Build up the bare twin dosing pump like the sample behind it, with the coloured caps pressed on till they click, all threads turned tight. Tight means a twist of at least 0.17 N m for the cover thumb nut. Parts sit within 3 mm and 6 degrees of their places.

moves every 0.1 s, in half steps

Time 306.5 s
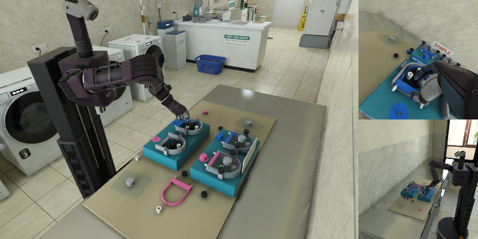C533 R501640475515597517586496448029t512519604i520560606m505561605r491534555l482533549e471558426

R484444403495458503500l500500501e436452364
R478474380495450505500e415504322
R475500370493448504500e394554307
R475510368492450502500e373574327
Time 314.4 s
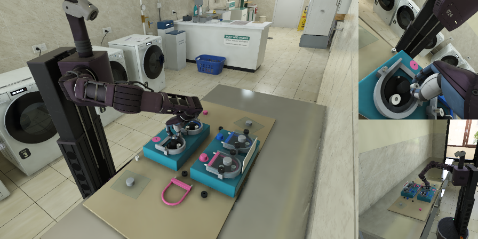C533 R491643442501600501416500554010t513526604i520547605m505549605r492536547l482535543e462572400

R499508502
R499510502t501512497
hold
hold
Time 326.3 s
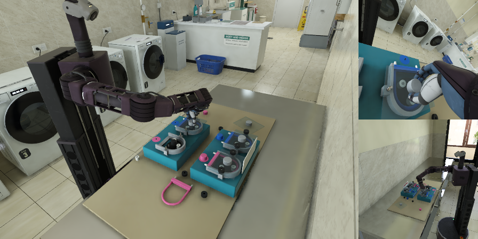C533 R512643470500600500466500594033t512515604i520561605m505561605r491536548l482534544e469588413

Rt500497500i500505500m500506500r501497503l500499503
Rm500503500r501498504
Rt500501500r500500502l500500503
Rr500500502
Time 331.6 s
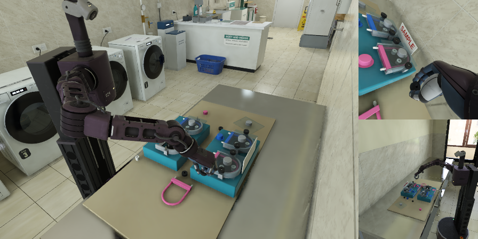C533 R521635381500600500600500496017t513521604i520552605m505552606r492534549l482534545e433573374

R499466502t501511497i499495498m500494497
Rr499501499l500501499
hold
Ri499496499m500495498
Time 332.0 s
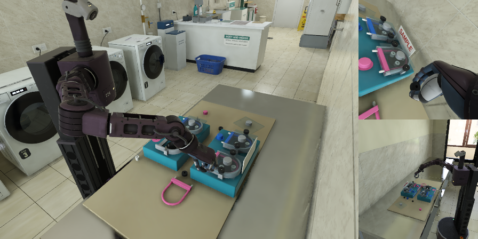C533 R521631381500600500600500496018t513521604i520551605m505551605r491535548l482535543e433572374

hold
Rr500501499 B502504500
B505511500
B509519500
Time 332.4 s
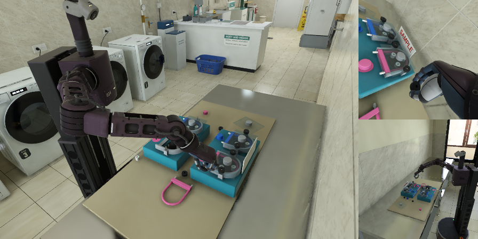C533 R521631382500600500600500496018t513522604i520552605m506552606r491536547l482535543e434572376

B512527500
B516534500
B519540500
B521546500
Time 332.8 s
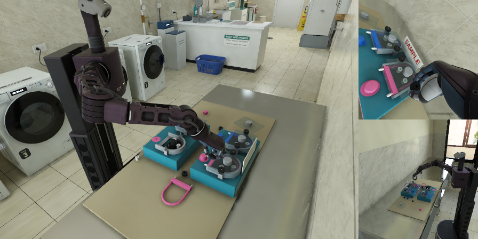C533 R532631398500600500600500496018t513522604i520552605m506552606r491536547l482535543e442572389

R501500502 B524551500
B526555500
B528559500
B529562500
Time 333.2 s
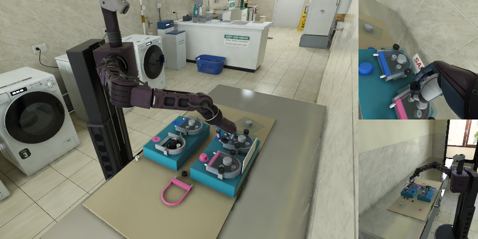C533 R547631421500600500600500496018t513522604i520552605m506552606r491536547l482535543e456572411

B529563500
B529564500
B529563500
B529562499
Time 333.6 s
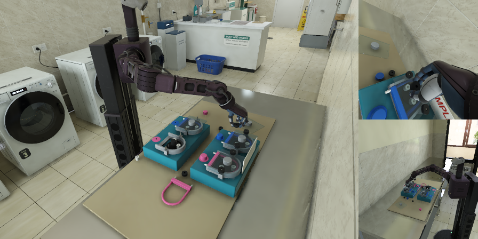C533 R563631447500600500600500496018t513522604i520552605m506552606r491536547l482535543e473572437

B527559500
B526556500
B524552500
B522547500
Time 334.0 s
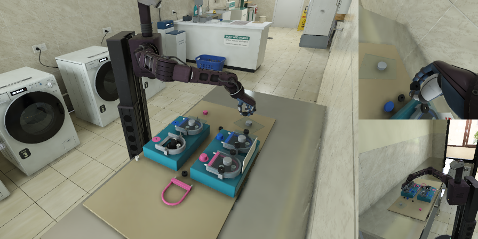C533 R576631467500600500600500496018t513522604i520552605m506552606r491536547l482535543e487572459

B519542500
B516534500
B513527500
B510520500
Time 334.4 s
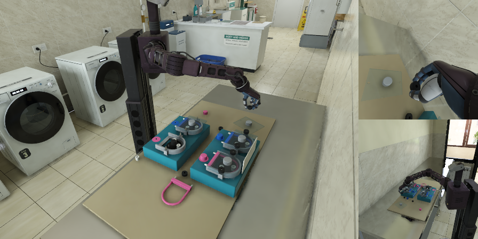C533 R586631483500600500600500496018t513522604i520552605m506552606r491536547l482535543e496572474

B506513500
hold
hold
hold
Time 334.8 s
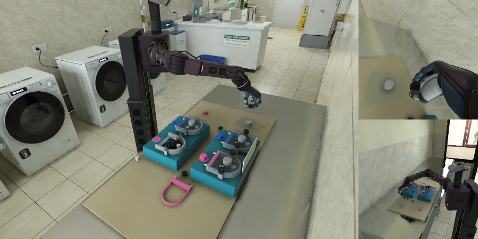C533 R587631484500600500600500496018t513522604i520552605m506552606r491536547l482535543e498572477

hold
hold
hold
hold
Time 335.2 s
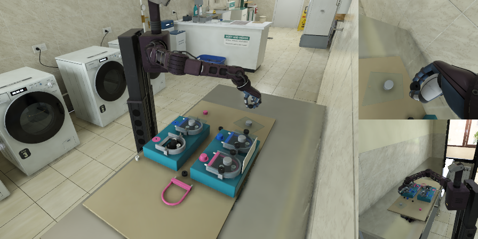C533 R587631485500600500600500496018t513522604i520552605m506552606r491536547l482535543e499572477

hold
R444498499500476500500
R391500496500454500500
R360498494500442500500t500511497i499494498
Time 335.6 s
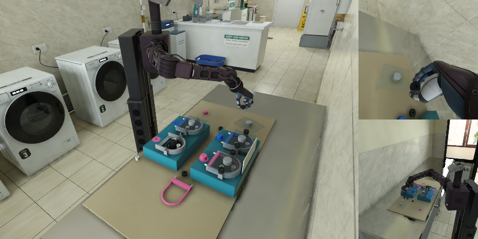C533 R574631484500600500599500516018t513522604i520552605m506552606r491536547l482535543e489574473

R358498495500440500500t500513497i499493498m499493498
R361500498500440500500t501514496m499493497
R361500498501438502500t501515496i498493498m500492497
R361500498501438502500
